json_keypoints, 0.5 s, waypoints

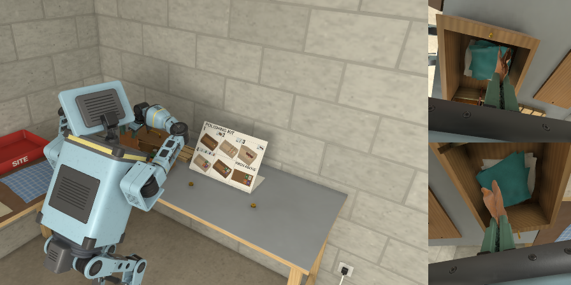R 459 150 176, 2 36 -93, -99 -11 -6, 3. L 448 222 184, 6 -6 -100, 99 12 6, 4. Base. Camera -913 -1090 1137, 78 40 -48, 48 -87 6
{"right": {"points": [455.9, 107.5, 287.7, 470.0, 151.7, 176.4, 447.2, 149.2, 174.9]}, "left": {"points": [440.0, 228.9, 303.7, 459.4, 223.7, 184.9, 436.0, 220.8, 183.5]}, "base": [0.0, 0.0, 0.000]}

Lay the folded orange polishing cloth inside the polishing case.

{"right": {"points": [482.3, 109.9, 272.6, 495.0, 155.6, 161.9, 473.4, 153.3, 160.6]}, "left": {"points": [466.2, 230.0, 291.1, 483.3, 227.2, 171.9, 463.4, 224.9, 170.8]}, "base": [-0.1, -0.1, 0.000]}
